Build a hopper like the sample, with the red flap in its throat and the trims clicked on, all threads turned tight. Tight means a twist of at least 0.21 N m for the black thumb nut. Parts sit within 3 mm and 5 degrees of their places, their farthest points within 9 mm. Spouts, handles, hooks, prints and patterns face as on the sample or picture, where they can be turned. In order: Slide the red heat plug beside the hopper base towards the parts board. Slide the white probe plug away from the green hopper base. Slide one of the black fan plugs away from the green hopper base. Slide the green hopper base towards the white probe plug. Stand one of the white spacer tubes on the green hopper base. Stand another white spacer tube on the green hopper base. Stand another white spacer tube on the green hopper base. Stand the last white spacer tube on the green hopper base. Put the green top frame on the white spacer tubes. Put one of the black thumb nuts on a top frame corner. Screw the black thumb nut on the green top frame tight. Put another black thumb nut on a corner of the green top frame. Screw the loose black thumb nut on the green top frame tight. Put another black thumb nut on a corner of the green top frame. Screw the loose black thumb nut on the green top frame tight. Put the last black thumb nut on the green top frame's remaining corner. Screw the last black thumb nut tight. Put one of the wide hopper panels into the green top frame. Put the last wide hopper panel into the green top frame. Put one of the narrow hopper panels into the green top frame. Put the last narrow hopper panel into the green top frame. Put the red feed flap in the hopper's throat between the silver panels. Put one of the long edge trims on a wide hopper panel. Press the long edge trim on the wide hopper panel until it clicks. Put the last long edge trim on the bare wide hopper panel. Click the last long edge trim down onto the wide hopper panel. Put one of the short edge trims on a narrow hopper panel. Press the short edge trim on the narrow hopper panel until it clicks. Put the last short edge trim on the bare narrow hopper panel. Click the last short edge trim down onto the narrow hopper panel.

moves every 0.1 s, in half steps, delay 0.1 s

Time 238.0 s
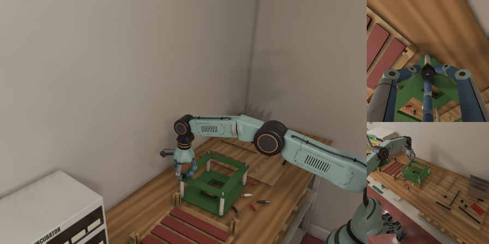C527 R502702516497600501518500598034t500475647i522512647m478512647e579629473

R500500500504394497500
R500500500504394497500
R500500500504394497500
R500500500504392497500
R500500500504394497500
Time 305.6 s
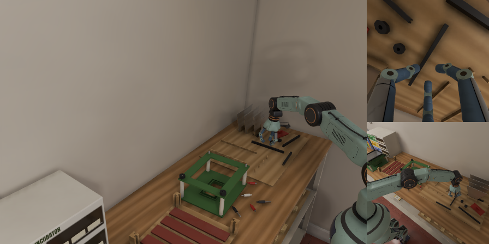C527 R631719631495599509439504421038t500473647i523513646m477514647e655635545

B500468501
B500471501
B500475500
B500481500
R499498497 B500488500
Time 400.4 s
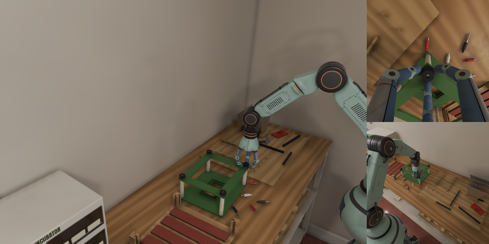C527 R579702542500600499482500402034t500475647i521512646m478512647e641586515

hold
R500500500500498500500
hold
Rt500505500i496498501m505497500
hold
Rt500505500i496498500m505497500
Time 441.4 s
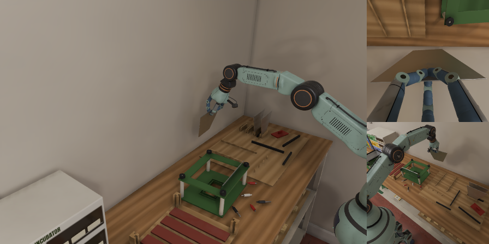C527 R538657591467591524412479457000t500493646i507502646m491505647e624606519

hold
hold
R496498480499500497500
R493498459496498494500
R489498432494498490500
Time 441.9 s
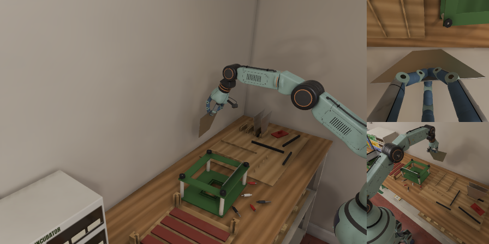C527 R538657587469592522412480457000t500493646i507502646m491505647e624604517

R485498412492498489500
R485498404491498487500
R482498400491496487500
R482498400489496486500
R483498398489496486500
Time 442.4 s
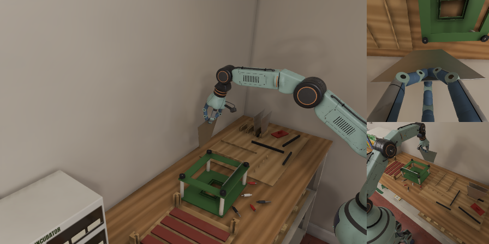C527 R534657561480597514411488456000t500493646i507502646m491505647e620599506

R483500398489498486500
R482506400489498486500
R486534420492496489500
R490564442493498492500
R496584467
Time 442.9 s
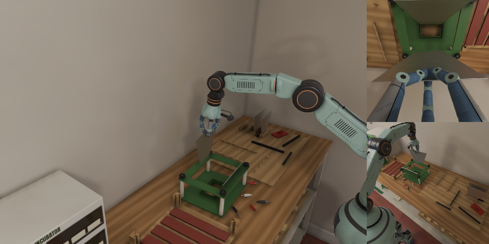C527 R530665537491599506411494454000t500493646i506502646m491506647e615599498

R498588490
R500570500
R500550500
R500524500
hold
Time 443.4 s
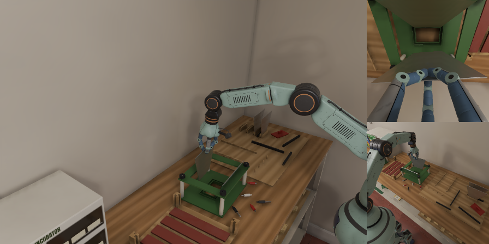C527 R530682536491600505411494455000t500493646i506502646m491505647e613602499

hold
hold
hold
hold
hold
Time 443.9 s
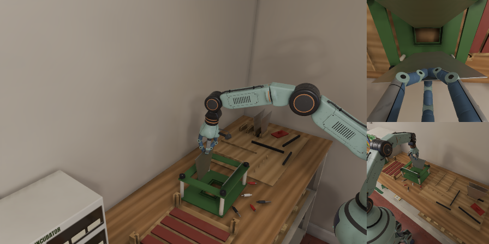C527 R530682536491599505411494455000t500493646i506502646m491505647e613602499

R506512496
R512526493500504500500
R515532492500506500500
R517534493500504500500
R514532494500504500500
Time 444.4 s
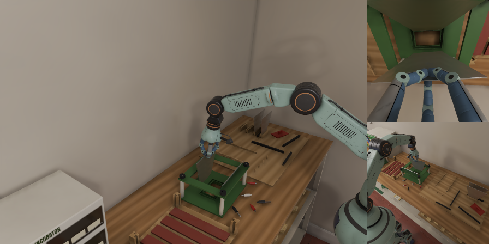C527 R533689534491599505410494457000t500493646i506502646m491505647e614601498

R512526495500504500500
R506520496
R503518499
R502518501
R500516500
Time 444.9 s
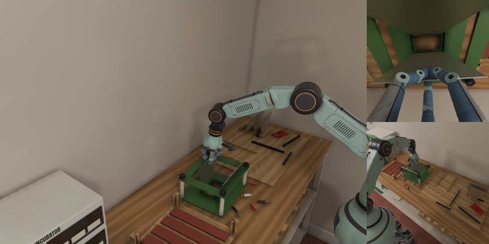C527 R534695534491600505409494459000t500493646i506502646m491505647e614601498

R500510500
hold
hold
hold
hold
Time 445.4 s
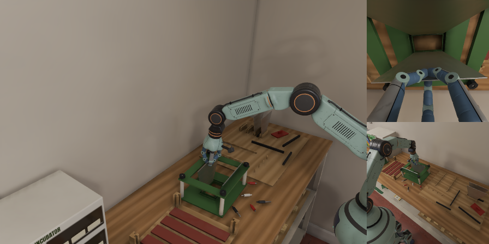C527 R534696534491599505409494459000t500493646i506502646m491505647e613602498

hold
R494500504
R488504507
R480504513
R474504516
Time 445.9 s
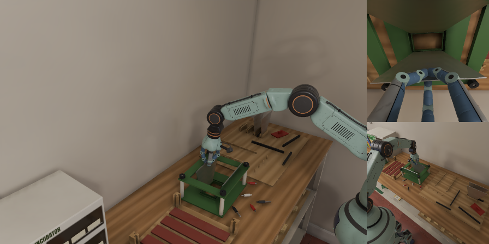C527 R532697535491600505409494459000t500493646i507502646m491506647e611605499

R472506517
R472508517
R475510515
R481510511
R488508507
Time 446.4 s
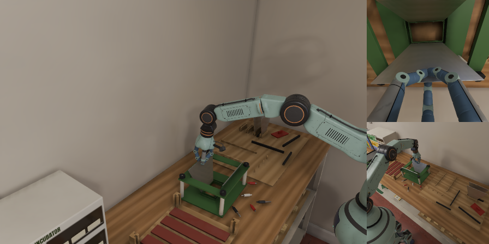C527 R525699539492600505409494459001t500493646i507502646m490506648e607616502

R493506505
hold
hold
R499502502
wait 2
R496498503
R496494505
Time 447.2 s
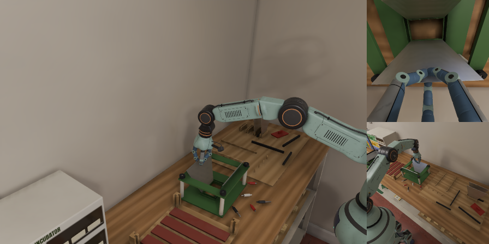C527 R524699539492600505409494459002t500493646i507501646m490506648e606618502

R495494502
hold
R496502498
R498506499
R498506499
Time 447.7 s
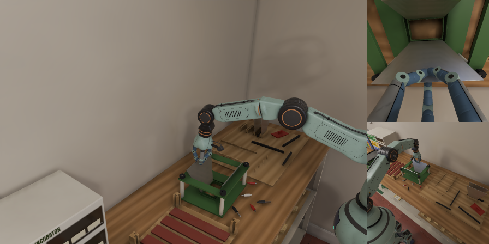C527 R524699539492600505409495459002t500493646i507501646m490506648e606618502

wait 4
Rt500507496i489496493m514492491
Rt500498498i498502497m505497494
Rt500488500i509508500m494503497
Rt500485501i512510501m491505499
R500502500i513511503m490506501
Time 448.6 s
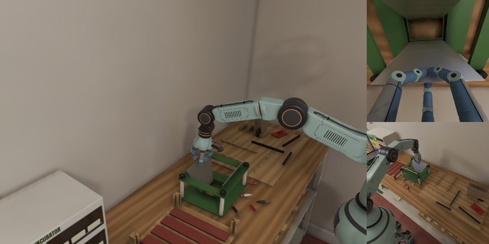C527 R523699539492600505409494459017t500482646i514507645m486508645e606618502

Ri508506502m494504501
Ri503502501
hold
R497490501
R493476505
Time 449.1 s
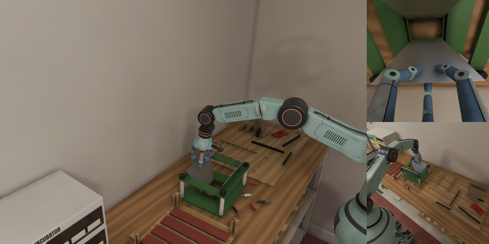C527 R523699539491599505409494459031t500477646i521512647m480512646e606618502

R490462506
R492454507
R510458520
R537472543m500499500
R561486563
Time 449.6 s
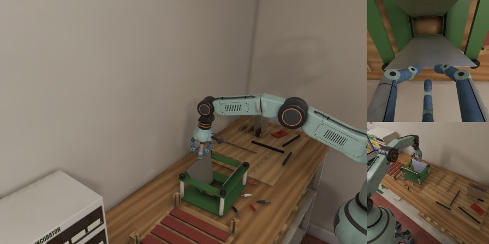C527 R525689545491599505409494459031t500477646i521512647m480512646e608615504

R573494574
R576496577500502500500
R576496577
R579498581
R580498579
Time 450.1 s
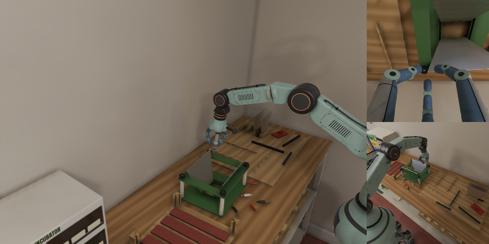C527 R546688566491599505409494460031t500477646i521512647m480511646e620605513

R576498577
R577498580
R577498580
R578498578
R578498578
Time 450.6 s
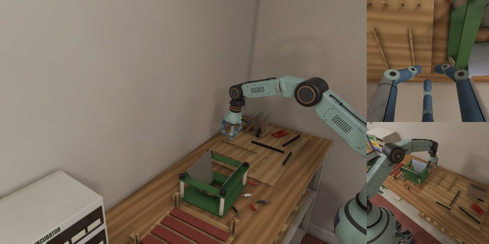C527 R567687588491599505409493460031t500477646i521512647m480511646e630603523

R577498580
R577498580
R576498577
R576498577
R574500576
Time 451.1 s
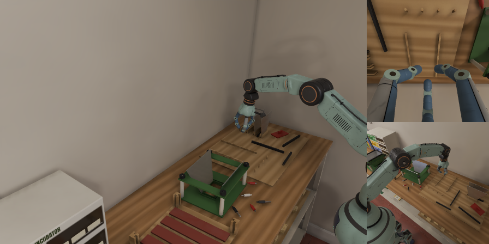C527 R588686610491599505409493460031t500477646i521512647m480511646e640609535

R563498566
R549498550
R528500529
R513500511501502498500
hold
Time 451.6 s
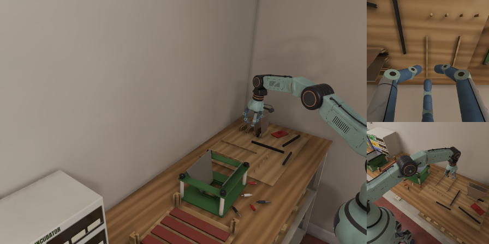C527 R600686621491599505409494460031t500477646i521512647m480511646e645616541

R498500499
hold
B500499500
B500495500
B500491500
B500486500
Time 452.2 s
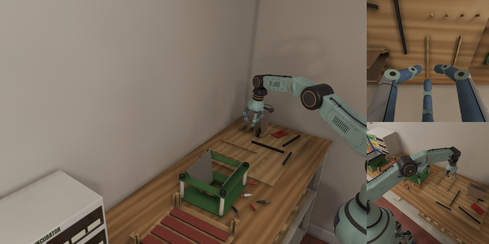C527 R600686622491599506408494460031t500477646i521512647m480511646e646616543

B500481500
B500477500
B500474500
B500470501
B500467501
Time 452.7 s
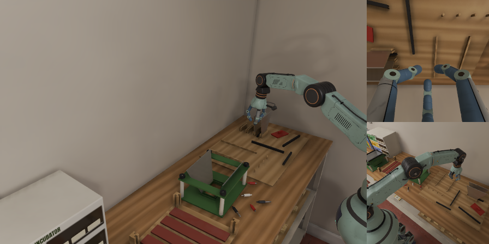C527 R607686631491599506408494460031t500477646i521512647m480511646e654616553

B500465500
B500464500
B500463500
B500463500
B500464500
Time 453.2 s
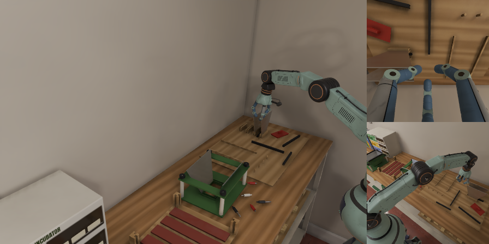C527 R619686647491599506408494460031t500477646i521512647m480511646e666616569

B500466501
B500467501
B500469500
B500472500
B500475500
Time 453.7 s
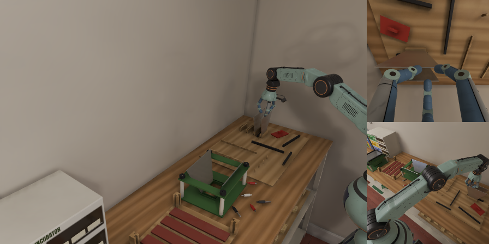C527 R630686662491599505409494460031t500477646i521512647m480511646e676616583

B500479500
B501484500
B501489500
B500494500
hold
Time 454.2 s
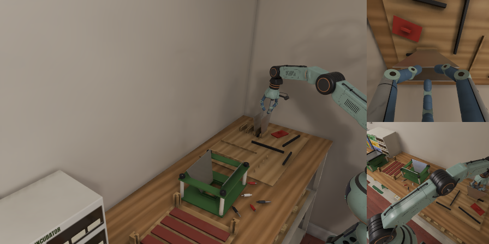C527 R635686670491599505409494460031t500477646i521512647m480511646e681616590

hold
hold
hold
hold
hold
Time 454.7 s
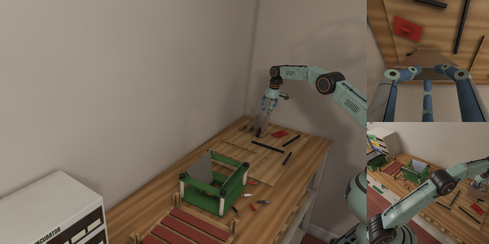C527 R635686669491599505409494460031t500477646i521512647m480511646e681616590

hold
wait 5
R502516501
R502532501500502500500
R502536501
R500534500
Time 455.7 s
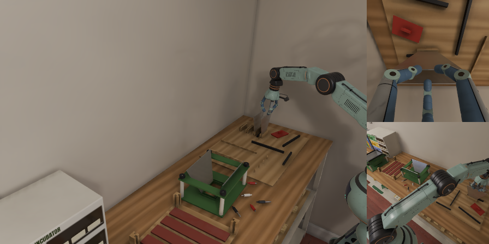C527 R635691670491599505408494461031t500477646i521512647m480511646e681617590

R500532500
R500528500
R500518500
hold
hold
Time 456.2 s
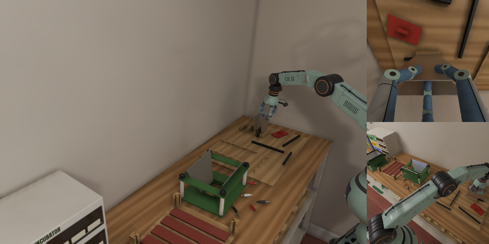C527 R635697670491599505408494461031t500477646i521512647m480511646e680619591

hold
Rt500504500i495497499m504498500
hold
Rt500504500i495497500m504498500
Rt500504500i496498500m504498500
Rt500504500i496498500m504498500
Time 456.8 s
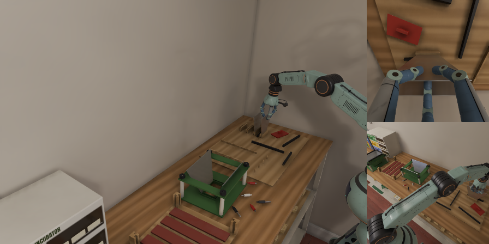C527 R635697670491599506408494461020t500482646i515509647m484509647e680619591

Rt500504500i496498500m504498500
Rt500504500i496498500m504498500
Rt500504500i496497500m504498500
Rt500504500i496497500m505498500
Rt500504500i496497500m505497500
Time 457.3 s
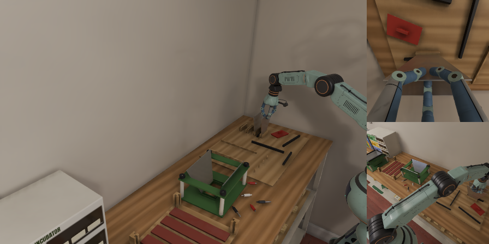C527 R635697670491599506408494461007t500489646i510505647m490506647e680619591

Rt500504501i495498500m501500500
Rt500499500i494498499m500500499
Rt500503498i495498497m507496496
Rt500507495i491495493m513493493
Rt500511494i487493490m517490490
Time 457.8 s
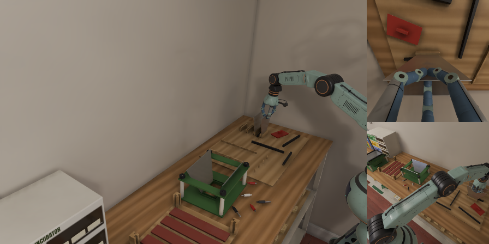C527 R635697670491599505408494461002t500491646i507502646m491505647e680619591

Rt500510495
R500490500i488495492
R500474500
R500462500i488495493
R501456498
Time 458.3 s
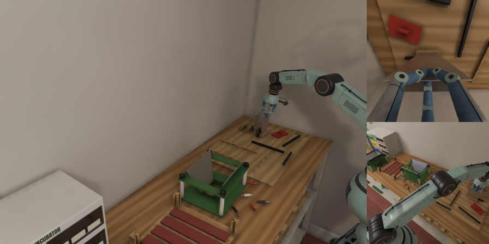C527 R635693670491599506408494461000t500492646i506502645m492505647e680617590

R495460488500504500500
R483468471497510501500
R467472448497516501500
R455478429498522499500
R447478414496528498500
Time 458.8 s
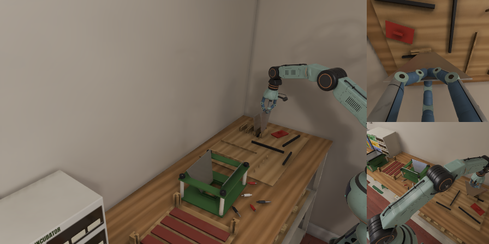C527 R629684659492600505404494472000t500492646i506502645m492505647e678606583

R446480411496530500500
R444480410496530500500
R444478410496530500500
R447478414496530500500
R445480413496530500500
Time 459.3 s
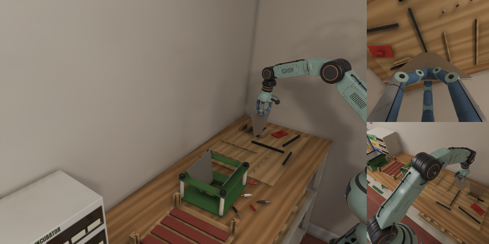C527 R614679634494600504400494501000t500492646i506502645m492505647e673594569

R444480410496530500500
R445478413496528500500
R445478413497528501500
R446480411498530499500
R444480410496530498500
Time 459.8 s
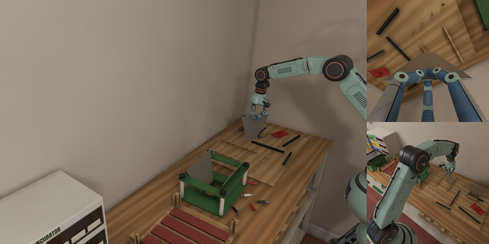C527 R599673610495600503404495529000t500492646i506502645m492505647e667588556

R445480413496530500500
R443480412496530500500
R445478413496530500500
R445480413498530499500
R444480410498530499500
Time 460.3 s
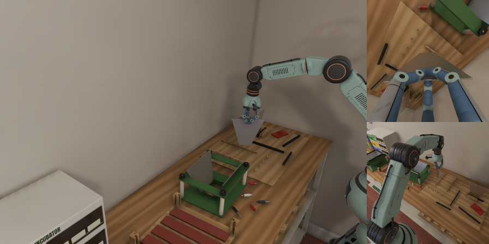C527 R584668585497600502416497555000t500492646i506502645m492505647e661587546

R446480411496530498500
R445480413496530500500
R445480413497530501500
R444480410498530499500
R445480413498530499500
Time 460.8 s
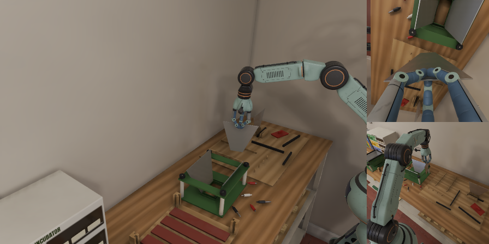C527 R569662561499600500435499576000t500492646i506502645m492505647e652592536

R443480412498530499500
R445500422498526499500i487496493m514490491
R445532435498522499500
R451564458498516499500
R461584485
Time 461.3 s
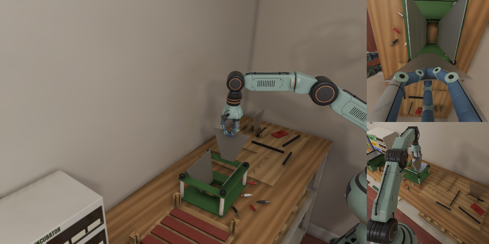C527 R554667542501600499454501589000t500492646i506502646m491505647e639609528

R473580500
R482562505i488496493
R489534504
R496514503
hold
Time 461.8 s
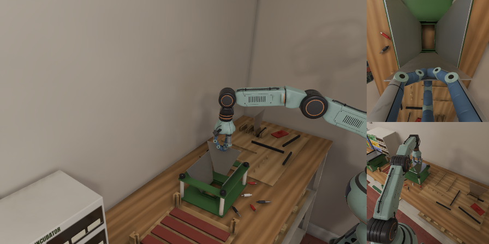C527 R550682542501600499455501589000t500492646i506502646m491505647e635619529

hold
R500500500
hold
hold
hold
